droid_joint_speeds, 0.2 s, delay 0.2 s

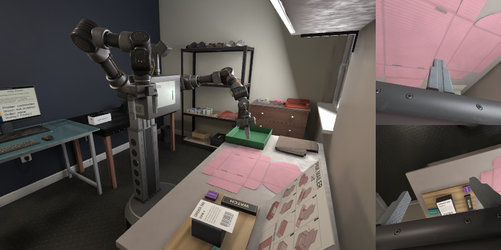R joints -13 137 19 110 -71 42 131, 411 -462 1180, 0 0 -100, 0 100 0, 110. L joints 105 18 -126 79 -42 9 75, 679 147 932, 29 -21 -93, 95 17 26, 0. Torso joints 730. Base. Camera 978 -995 1374, -53 79 -31, 83 55 0

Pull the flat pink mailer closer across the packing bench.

[-0.01, 0.00, 0.00, -0.01, 0.00, 0.00, -0.01, 0.00, -0.01, -0.01, 0.00, -0.03, 0.00, 0.01, 0.00, 1.00, 0.000, 0.000, 0.000, 0.00]
